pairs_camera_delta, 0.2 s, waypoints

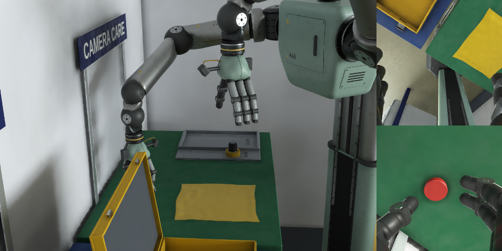R -170 190 1719, 4 95 32, 73 19 -65, 50, tips 0 -35 145, 23 33 147, 0 33 147, -23 102 129. L 114 -39 1313, 3 95 32, -40 -29 87, 126, tips 0 76 145, 23 -74 147, 0 -74 147, -23 -74 147. Base. Camera 792, -2 -95 -32

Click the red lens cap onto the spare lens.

R: position x=-10 y=+21 z=+2 rotation rx=+0.1 ry=+0.0 rz=+0.0 grip=-6 thumb thumb_x=+0 thumb_y=+1 thumb_z=+0 index index_x=+0 index_y=-1 index_z=+0 middle middle_x=+0 middle_y=-1 middle_z=+0 ring ring_x=+0 ring_y=+1 ring_z=+0 | L: position x=+0 y=+0 z=+0 | base forward=+0 left=+0 turn_left=+0.0
